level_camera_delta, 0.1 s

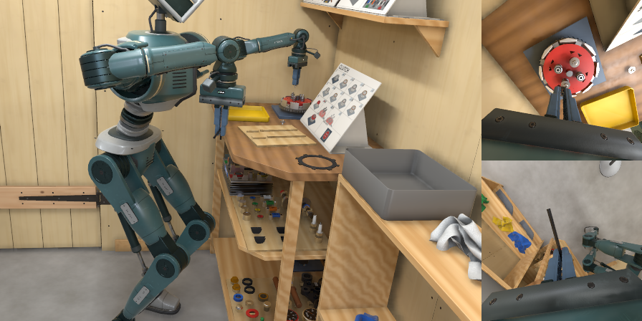R -27 361 1178, 0 100 0, -99 0 17, 4. L 284 404 2159, 0 100 -1, -54 -1 -84, 8. Base. Camera 1388, 3 35 94, 100 -7 0

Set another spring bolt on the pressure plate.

R500500500500500500497 L523501498500457500492 B500500500
